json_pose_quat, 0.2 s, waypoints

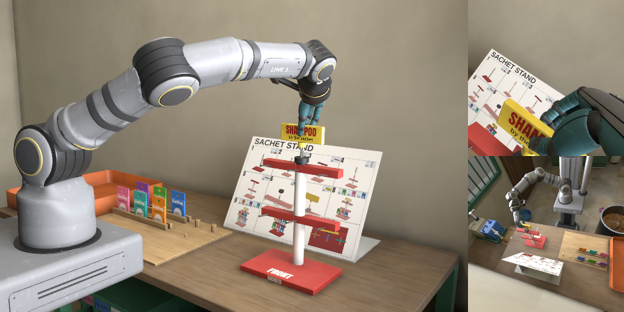R 554 -214 341, 10 36 -93, 98 10 15, 7, tips 13 30 104, 18 50 105, 4 48 106. Base. Camera -361 -738 481, 77 61 -19, 62 -78 1
{"arm": {"position": [0.554, -0.214, 0.341], "rotation": [0.081, -0.647, -0.738, -0.173], "gripper": 0.007, "thumb": [0.013, 0.030, 0.104], "index": [0.018, 0.050, 0.105], "middle": [0.004, 0.048, 0.106]}, "base": [0.000, 0.000, 0.000]}

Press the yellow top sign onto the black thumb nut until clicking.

{"arm": {"position": [0.554, -0.216, 0.332], "rotation": [0.084, -0.652, -0.734, -0.173], "gripper": 0.000, "thumb": [0.014, 0.043, 0.099], "index": [0.017, 0.042, 0.102], "middle": [0.004, 0.042, 0.103]}, "base": [0.000, -0.001, -0.001]}
